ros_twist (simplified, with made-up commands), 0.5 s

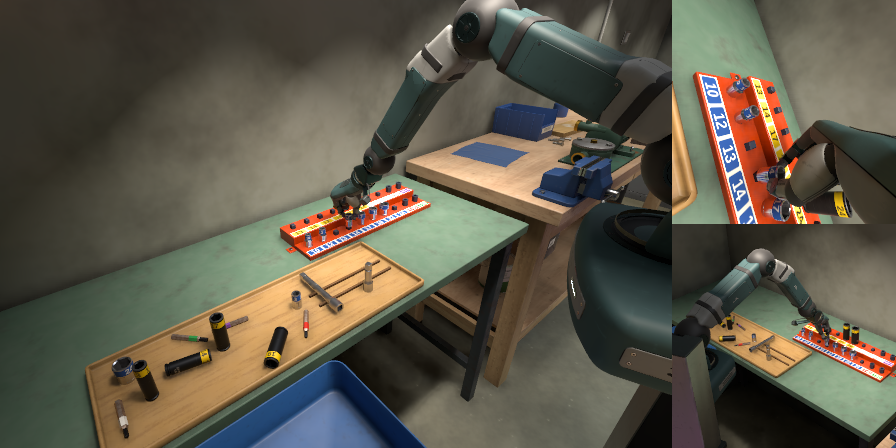R 672 -262 62, -1 -32 -95, 100 0 -1, 7, tips 15 31 124, 15 62 125, 7 45 63. Base. Camera 239 556 554, 44 -75 -49, -87 -49 -3

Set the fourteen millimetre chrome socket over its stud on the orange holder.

twist: {linear: {x: 0.000, y: 0.000, z: -0.022}, angular: {x: 0.00, y: 0.00, z: 0.00}}
gripper: {position: 0.000}
thumb: {thumb_x: 0.000, thumb_y: 0.000, thumb_z: 0.000}
index: {index_x: 0.000, index_y: 0.000, index_z: 0.000}
middle: {middle_x: 0.000, middle_y: 0.000, middle_z: 0.000}
cmd_vel: {linear: {x: 0.000, y: 0.000}, angular: {z: 0.000}}
